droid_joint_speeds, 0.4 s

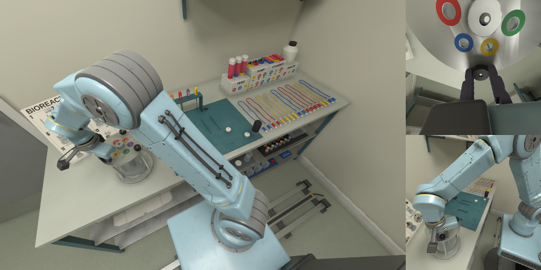R joints -41 34 1 96 -17 59 71, 460 350 188, 0 0 -100, -70 -71 0, 24. Torso joints 528. Base. Camera 8 151 710, 56 -28 -78, -45 -90 0

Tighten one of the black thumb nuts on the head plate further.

[-0.17, 0.01, -0.29, 0.00, 0.22, 0.03, 0.89, 1.00, 0.000, 0.000, 0.000, 0.000]
